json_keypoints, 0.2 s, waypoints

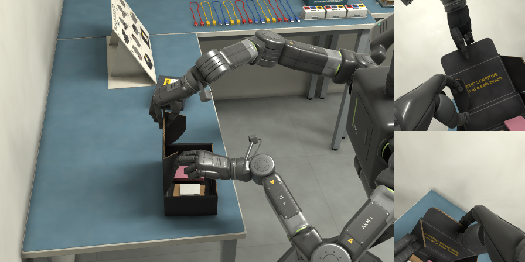R 665 14 269, 15 0 -99, 99 -1 15, 0, tips 14 40 124, 23 51 126, 4 52 124, -10 43 56, -22 41 52. L 602 83 155, 67 -30 -68, -72 -5 -69, 50, tips 15 -14 124, 24 -78 125, 6 -80 125, -10 -40 66, -21 -39 60. Base. Camera 630 1132 1175, -4 -77 -64, -100 4 1
{"right": {"points": [646.7, 13.4, 388.0, 655.0, 13.9, 267.8, 674.8, 13.8, 270.9], "thumb": [14.2, 40.1, 123.9], "index": [23.3, 51.3, 126.0], "middle": [4.4, 52.0, 123.8], "ring": [-9.8, 42.8, 55.9], "little": [-21.8, 41.3, 51.7]}, "left": {"points": [521.6, 118.7, 237.1, 576.4, 80.7, 131.5, 627.0, 84.4, 179.4], "thumb": [14.7, -14.2, 124.5], "index": [24.1, -78.3, 125.2], "middle": [6.4, -79.7, 125.4], "ring": [-9.6, -40.4, 65.7], "little": [-21.2, -38.9, 59.5]}, "base": [0.0, 0.0, 0.000]}

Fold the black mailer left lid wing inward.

{"right": {"points": [648.2, 11.1, 386.1, 655.0, 10.8, 265.9, 674.8, 10.7, 268.7], "thumb": [14.2, 39.1, 123.9], "index": [23.3, 52.3, 126.0], "middle": [4.4, 53.0, 123.8], "ring": [-9.9, 42.9, 55.7], "little": [-21.8, 41.3, 52.7]}, "left": {"points": [507.7, 150.7, 237.3, 561.9, 112.7, 131.2, 613.1, 116.5, 179.3], "thumb": [14.8, -14.1, 124.4], "index": [23.2, -78.9, 125.7], "middle": [6.8, -79.5, 125.0], "little": [-21.0, -38.9, 59.7]}}
